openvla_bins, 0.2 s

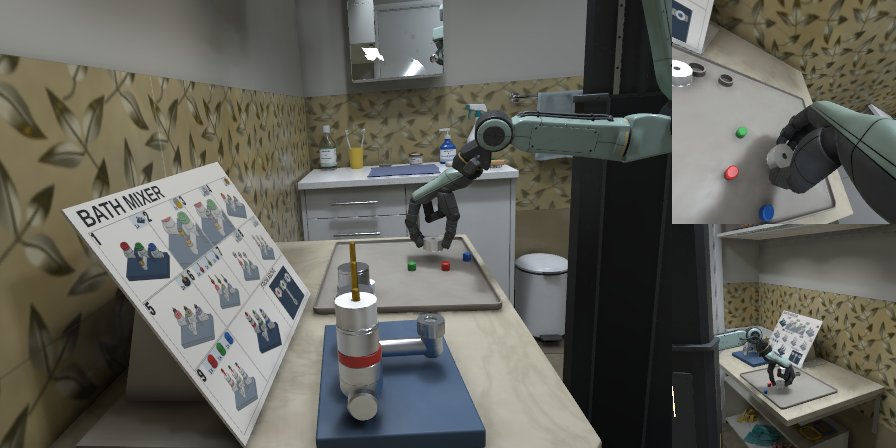R 214 35 1034, 7 97 23, -83 -7 55, 37, tips 19 28 149, 31 84 150, 8 85 150, -13 50 69. Base. Camera 337, -7 -97 -23

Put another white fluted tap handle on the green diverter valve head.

116 119 99 128 126 128 49 128 129 127 128 128 128 128 128 128 128 129 127 128 128 128
